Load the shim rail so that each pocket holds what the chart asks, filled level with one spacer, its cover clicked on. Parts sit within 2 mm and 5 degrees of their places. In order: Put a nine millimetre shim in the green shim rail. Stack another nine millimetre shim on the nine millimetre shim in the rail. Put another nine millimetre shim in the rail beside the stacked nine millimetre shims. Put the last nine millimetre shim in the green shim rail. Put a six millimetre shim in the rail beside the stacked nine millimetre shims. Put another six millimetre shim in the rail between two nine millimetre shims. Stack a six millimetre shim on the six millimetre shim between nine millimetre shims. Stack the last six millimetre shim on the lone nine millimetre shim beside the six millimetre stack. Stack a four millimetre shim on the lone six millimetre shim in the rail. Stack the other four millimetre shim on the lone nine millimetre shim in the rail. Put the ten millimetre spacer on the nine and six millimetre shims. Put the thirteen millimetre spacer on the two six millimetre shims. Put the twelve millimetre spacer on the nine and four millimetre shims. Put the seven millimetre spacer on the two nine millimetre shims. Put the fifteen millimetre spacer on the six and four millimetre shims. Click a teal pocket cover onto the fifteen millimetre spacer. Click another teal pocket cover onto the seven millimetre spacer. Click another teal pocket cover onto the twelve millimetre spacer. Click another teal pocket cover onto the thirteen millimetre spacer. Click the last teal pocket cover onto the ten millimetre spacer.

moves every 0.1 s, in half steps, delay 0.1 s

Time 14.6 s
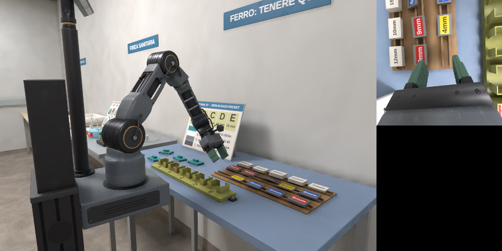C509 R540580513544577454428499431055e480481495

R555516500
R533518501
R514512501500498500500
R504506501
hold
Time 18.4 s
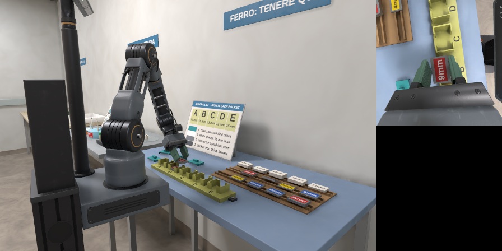C509 R489580513540577449421501439040e455471494

R490506500
hold
hold
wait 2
R500506500
R498512500
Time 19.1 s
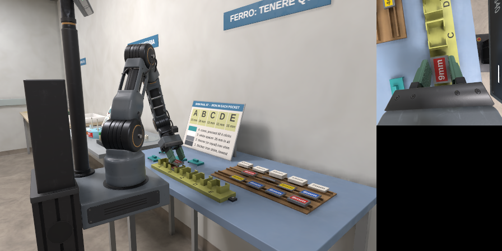C509 R487581513539577449421500439040e454472495

R498518500
R500522500
R500520500
R500516500
R500508500
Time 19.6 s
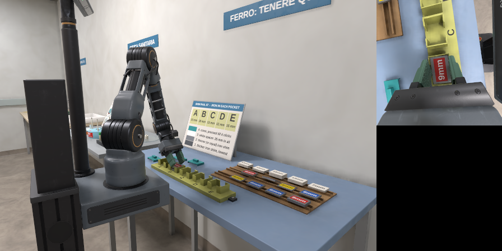C509 R487586513539577449421500439040e456474500

hold
hold
R500502500500500500510
hold
hold
hold
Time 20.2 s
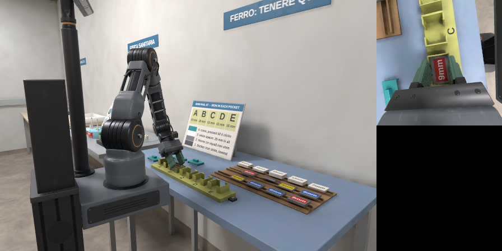C509 R487587513539577449421500439049e456475500

hold
hold
R500492500
R500478500
R513470497
R537472492
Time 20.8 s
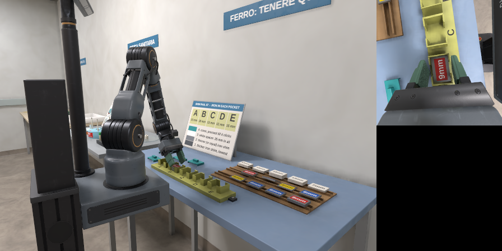C509 R488583513539577449421500439050e455473497

R564480488498498500505
R588488483
R601494480500498500500
R605498479
R607500479500496498500
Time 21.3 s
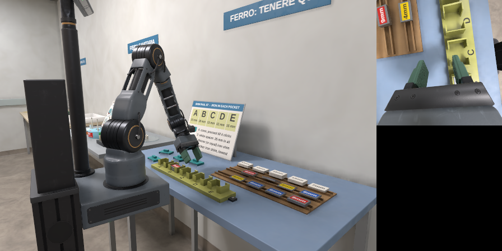C509 R511580508539577449421500438055e465473493

R605500479
R605500481500496498500
R607500479500496500500
R605500479500496500500
R605500479
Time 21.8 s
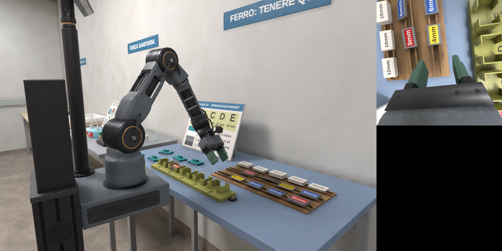C509 R539580503541577450423499436055e478478491

R603502480500496498500
R598504483
R584510484
R564518488
R543520493
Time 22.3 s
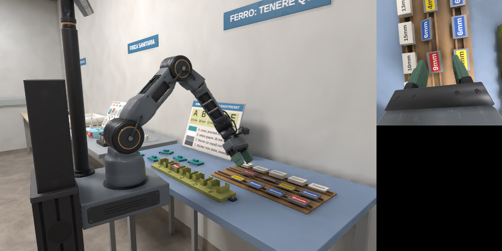C509 R562582498542577451424500435055e490486490

R523520497
R510514500
hold
R500500500
hold
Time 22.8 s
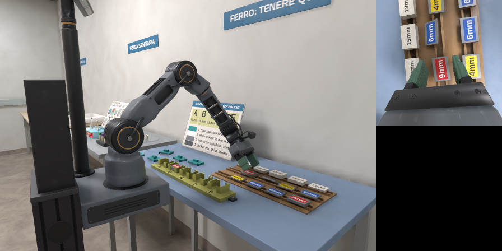C509 R565585498542577451424500435055e493488490

hold
hold
R500510500
R500520500500498500492
R500522500
R500514500
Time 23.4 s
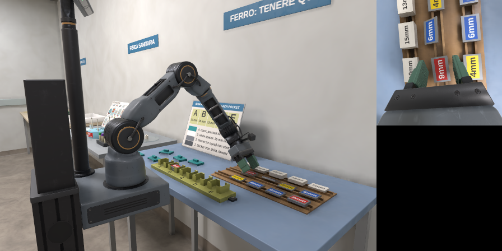C509 R565588498542577452425500434051e494490491

R500506500
R500502500
hold
R500500500500500500482
hold
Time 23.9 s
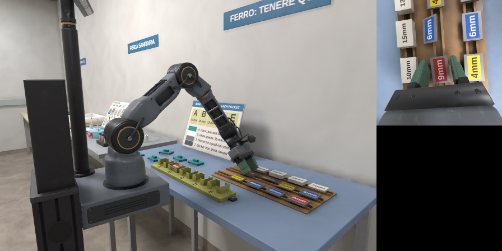C509 R565589498543576452425500434040e494490491

hold
hold
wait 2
R498484500
R490466500
R461452499500502500500
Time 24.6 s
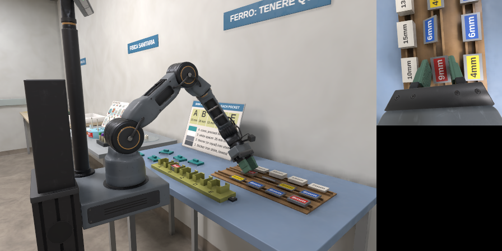C509 R565586498543577452425500434040e493488490

R429452498
R406466497500502500500
R394484496500504500500
R388496497
R386500496500506502500
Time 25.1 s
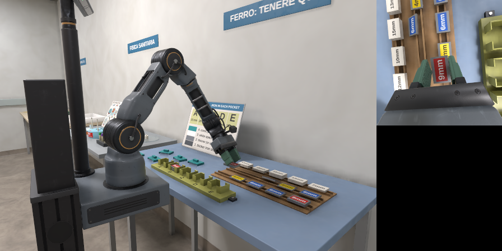C509 R540579497542576451424501435040e477476487

R386500496500506502500
R388500497
R390500495500504500500
R399502495
R415504497500504502500
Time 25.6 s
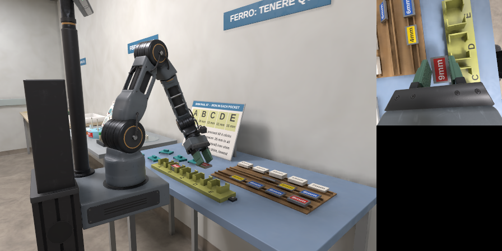C509 R511579496541576450421501438040e464469485

R433506497
R455508498
R474510498
R488506499
hold
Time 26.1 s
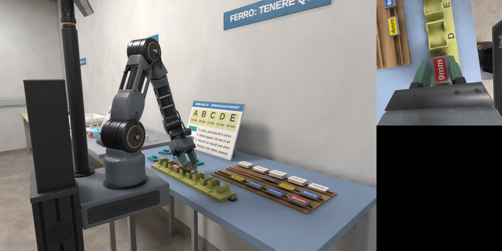C509 R501581495539577449421500439040e460469486

R500500500
hold
hold
hold
R500504500
R500510500
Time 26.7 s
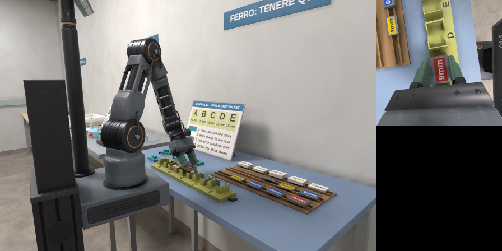C509 R501581495539577449421500439040e460469487

R500518502
R500524502
R500524500
R500518500
R500510500
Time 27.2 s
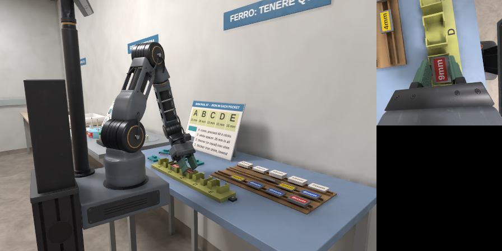C509 R501587496539577449421500439040e463472491

hold
hold
R500500500500500500510
hold
hold
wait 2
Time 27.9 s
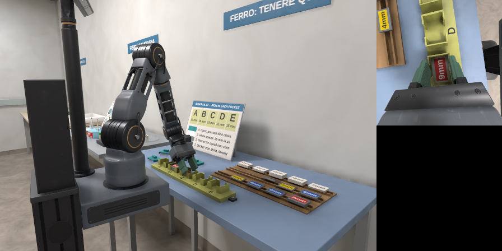C509 R501587496539577449421500439050e463472492

hold
R500498500
R500484500
R503470497
R522468483
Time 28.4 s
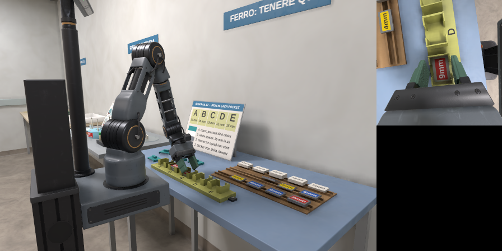C509 R501584495539577449421500439050e462470489

R546476468500500500505
R570486452
R585492443
R592496439
R592498437
